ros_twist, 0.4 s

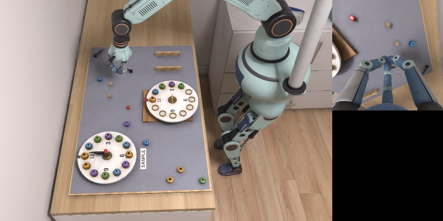R 627 62 111, 14 1 -99, 52 -85 6, 0, tips 0 -7 147, 6 4 147, -7 4 147. Base. Camera 469 1031 1126, -3 -59 -81, -100 4 0

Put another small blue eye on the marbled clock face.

twist: {linear: {x: 0.025, y: -0.008, z: 0.016}, angular: {x: 0.00, y: 0.00, z: 0.00}}
gripper: {position: 0.010}
thumb: {thumb_x: 0.000, thumb_y: -0.044, thumb_z: 0.007}
index: {index_x: 0.036, index_y: 0.022, index_z: 0.008}
middle: {middle_x: -0.035, middle_y: 0.019, middle_z: 0.008}
cmd_vel: {linear: {x: 0.000, y: 0.000}, angular: {z: 0.000}}
